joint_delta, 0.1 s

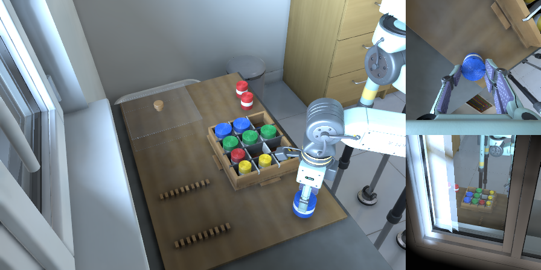R joints -87 95 81 123 81 95 12, 587 174 85, 0 0 -100, -74 -67 0, 48. Torso joints 619. Base. Camera 950 540 781, -22 -68 -70, -93 37 -7

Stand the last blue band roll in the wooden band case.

R507524455487456528496492 B500500500
